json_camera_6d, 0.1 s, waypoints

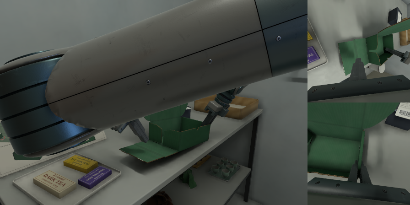R 223 136 989, -42 81 41, 66 -4 75, 9. L -34 123 732, 36 69 62, 57 -70 44, 0. Base. Camera 1161, 1 -97 -24
{"right": {"position": [0.223, 0.136, 0.989], "rotation": [-0.624, -0.587, 0.517, 0.661, -0.042, 0.749], "gripper": 0.009}, "left": {"position": [-0.034, 0.123, 0.732], "rotation": [-0.738, -0.195, 0.646, 0.568, -0.697, 0.438], "gripper": 0.000}, "base": [0.000, 0.000, 0.000]}

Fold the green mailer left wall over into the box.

{"right": {"position": [0.223, 0.136, 0.989], "rotation": [-0.623, -0.586, 0.518, 0.662, -0.041, 0.749], "gripper": 0.000}, "left": {"position": [-0.084, 0.165, 0.687], "rotation": [-0.733, -0.186, 0.654, 0.551, -0.727, 0.410], "gripper": 0.000}, "base": [0.000, 0.000, 0.000]}
